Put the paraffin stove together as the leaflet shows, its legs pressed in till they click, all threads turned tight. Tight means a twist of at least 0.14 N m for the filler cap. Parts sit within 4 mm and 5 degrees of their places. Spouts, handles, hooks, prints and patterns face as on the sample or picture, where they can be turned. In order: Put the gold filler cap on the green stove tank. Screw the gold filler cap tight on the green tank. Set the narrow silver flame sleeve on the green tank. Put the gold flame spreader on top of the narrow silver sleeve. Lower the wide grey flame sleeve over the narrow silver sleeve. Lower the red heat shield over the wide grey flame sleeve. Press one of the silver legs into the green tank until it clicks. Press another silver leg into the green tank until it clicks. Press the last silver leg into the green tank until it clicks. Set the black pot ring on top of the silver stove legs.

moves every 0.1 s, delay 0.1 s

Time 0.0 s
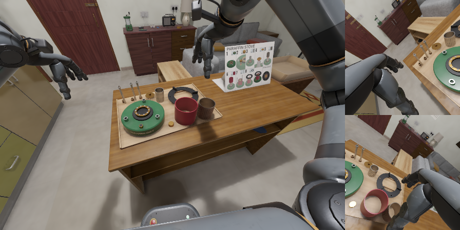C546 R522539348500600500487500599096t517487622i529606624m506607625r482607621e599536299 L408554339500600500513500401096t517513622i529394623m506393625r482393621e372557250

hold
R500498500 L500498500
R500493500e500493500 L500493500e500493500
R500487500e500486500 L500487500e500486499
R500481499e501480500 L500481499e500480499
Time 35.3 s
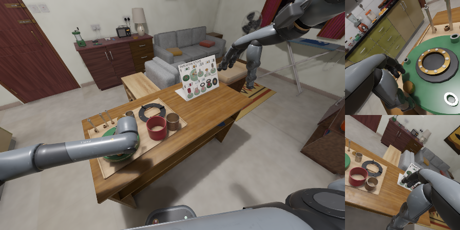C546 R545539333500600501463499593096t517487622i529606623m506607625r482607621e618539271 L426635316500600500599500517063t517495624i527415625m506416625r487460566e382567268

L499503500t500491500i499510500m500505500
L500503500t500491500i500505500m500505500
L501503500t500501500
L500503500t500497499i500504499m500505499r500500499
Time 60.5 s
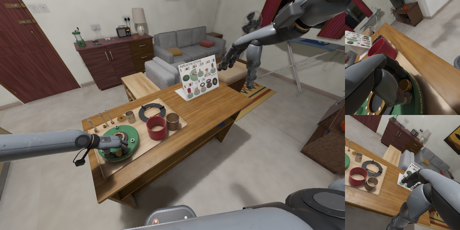C546 R545539333500600501463499593096t517487622i529606623m506607625r482607621e618538270 L425640316499600500414499449038t516481624i526426625m506426625r487460566e373529251

L500500500500491500500
L500500500500491500500e498501494
L501500499500491500500
L500500499500491500500
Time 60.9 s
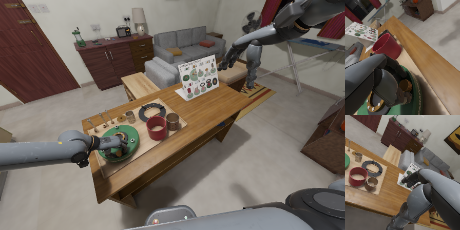C546 R545539333500600501463499593096t517487622i529606623m506607625r482607621e618538270 L425640316500600499422499437038t516481624i526426625m506426625r487460566e374527251

L500499500501491500500
L500499501501491499500
L499500500500491500500
L499500500500488500500
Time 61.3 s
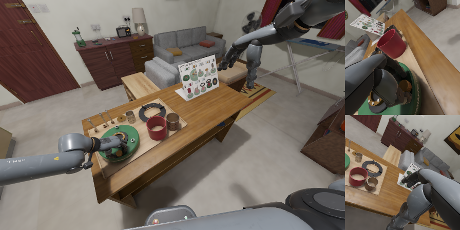C546 R545539333500600501463499593096t517487622i529606623m506607625r482607621e618538270 L426640316500600499431499427038t516481624i526426625m506426625r487460566e371534243

L500500500500481500500
L500500500500476500500e497513489
L500500500501474500500
L501499501501470499500
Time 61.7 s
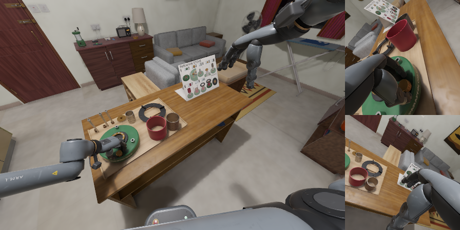C546 R545539333500600501463499593096t517487622i529606623m506607625r482607621e618538270 L425640316499600499456499410038t516481624i526426625m506426625r487460566e369540238

L501500501500459499500
L501500501500449500500
L500500500500445500500e504529525
L500500500500444500500
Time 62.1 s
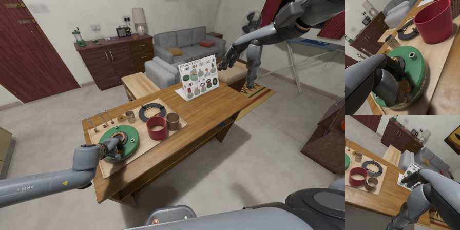C546 R545539333500600501463499593096t517487622i529606623m506607625r482607621e618538270 L425640316500600500521500402038t516481624i526426625m506426625r487460566e369547239

L500501500499445501500
L500502499498445501500e519539539
L501501499498444501500e522531540
Re500503502 L501500499499446501500
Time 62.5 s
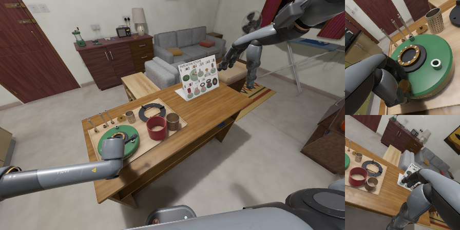C546 R545539333500600501463499593096t517487622i529606623m506607625r482607621e618538270 L425640316501600500588499452038t516481624i526426625m506426625r487460566e374563254

L501500499499453501500
L501501499498462501500e516518518
L501500499498479501500
hold
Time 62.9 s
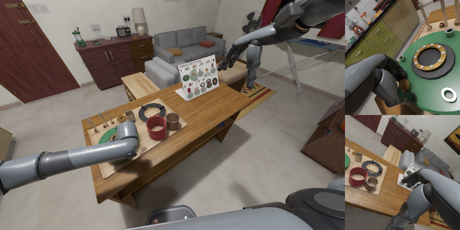C546 R545539333500600501463499593096t517487622i529606623m506607625r482607621e618539271 L425640316500600500599500514038t516481624i526426625m506426625r487460566e382573264

L501500499500499500500
hold
hold
L500502501500502500500t500496500i500503500m500504500
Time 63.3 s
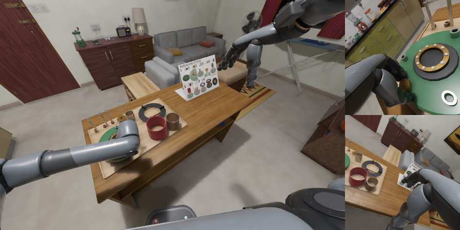C546 R545539333500600501463499593096t517487622i529606623m506607625r482607621e618539271 L425640316499600500599501517038t516481624i526426625m506426625r487460566e383574265

L499503501t500495500i500505500m500505500
L499501500500502499500m500505500
L500500499500503499500t500496500i500505500m500506500
L500500500t500496500i500505500m500505500
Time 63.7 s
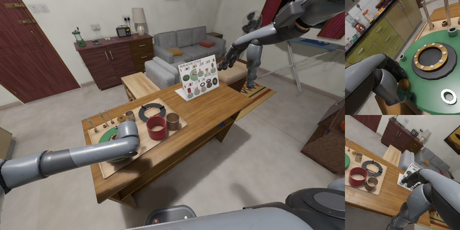C546 R545539333500600501463499593096t517487622i529606623m506607625r482607621e618539271 L425641316500600499599500514029t516476624i526431625m506431625r487460566e383573265

L500500500500503500500t500496500i500505500m500506500
L500500500500506500500t500501500i500501500m500506500
L500500500500509500500t501495499i500503499m500503499
L500500500500516500500t502485496i499508498m500506497r500500498
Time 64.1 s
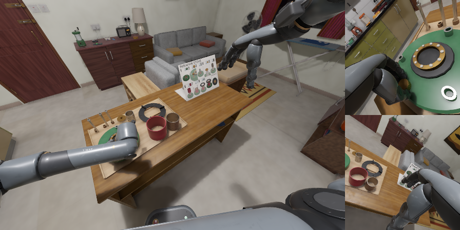C546 R545539333500600501463499593096t517487622i529606623m506607625r482607621e618539271 L425641316500600499600500507024t516475624i525433625m506436626r487460566e382573264

L501500501500525500500t502480494i499509497m500507496r500500497
L500500501501537500500t501482495e485477485
L500499501501548499500t501481494i499510497m500509496r500500497
L500499500500553499500t502480494i499511497m500510496r500500497
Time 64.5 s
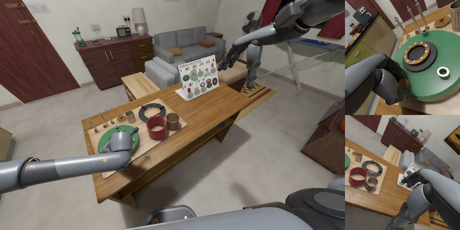C546 R545539333500600501463499593096t517487622i529606623m506607625r482607621e618539271 L425641316500600499592500461021t517473623i525435624m506436624r487460564e378567260

L500499500500554499500t503477493i499512497m500511496
L500499500501554499500t503475491i499513496m500512495r500500497e486464464
L501499500501554499500
L501499500501554499500r500499497
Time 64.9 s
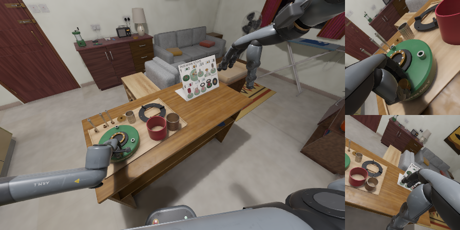C546 R545539333500600501463499593096t517487622i529606623m506607625r482607621e618539271 L425641316500600499534499406020t517473623i525435624m506437624r487460560e371553246

L500499500500552499500t503475492
L500499500500544499500
L500499500500536499500r500499498
L500499500500532500500e503483510
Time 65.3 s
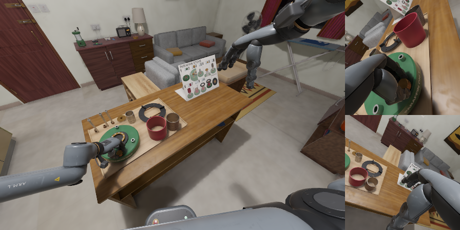C546 R545539333500600501463499593096t517487622i529606623m506607625r482607621e618539271 L426641316500600499463499407020t517472623i525435624m506436624r487459558e369542238

L500499500500525500500
L500499500500515500500
L500499500500509500500
L500499500500507500500
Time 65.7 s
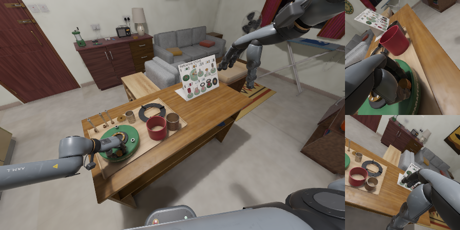C546 R545539333500600501463499593096t517487622i529606623m506607625r482607621e618539270 L425641316500600499435499424020t517472623i525435624m506436624r487458556e370536242

L500499500500507500500e503493508
L500499500500508500500
L501499499500508500500e504489510
L500499500500507501500
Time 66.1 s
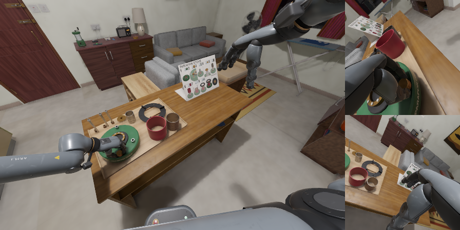C546 R545539333500600501463499593096t517487622i529606623m506607625r482607621e618539271 L425641316501600500427500432020t517472623i525435624m506437624r487458556e372532246

L499500500500507501500e508484517
L499500500500508501500e511481521
L499500500500510501500
L500500499499514501500t501476491r500499500
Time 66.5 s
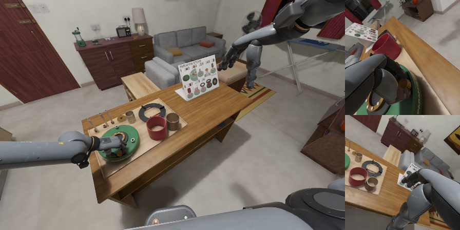C546 R545539333500600501463499593096t517487622i529606623m506607625r482607621e618539271 L425641316499600500419500441020t517472623i525435624m506437624r487458556e375526253

L500499499499516500500
L499499499500519500500
L499499499500522500500
L501499499500518500500
